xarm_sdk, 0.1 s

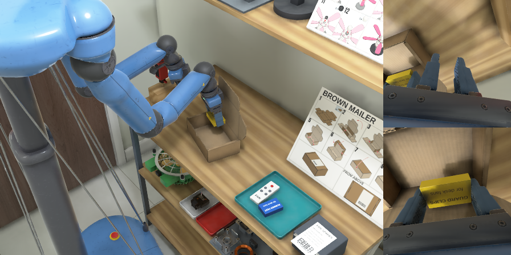R 545 2 91, 18 -1 -98, 10 99 0, 74. L 494 156 146, 26 -3 -97, 57 81 13, 28. Base. Camera -145 -1256 1282, 32 69 -65, 89 -46 -5
right.set_servo_cartesian([544.7, 2.4, 91.2, 179.8, 10.1, 174.2])
right.set_gripper_position(665)
left.set_servo_cartesian([494.3, 156.0, 146.3, 172.4, 12.9, 143.5])
left.set_gripper_position(255)
base.move(0.0, 0.0, 0.0)

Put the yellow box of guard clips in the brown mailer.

right.set_servo_cartesian([544.9, 2.4, 72.9, 179.8, 10.1, 174.2])
right.set_gripper_position(630)
left.set_servo_cartesian([494.6, 156.2, 146.2, 172.5, 12.9, 143.5])
base.move(0.1, 0.1, 0.0)
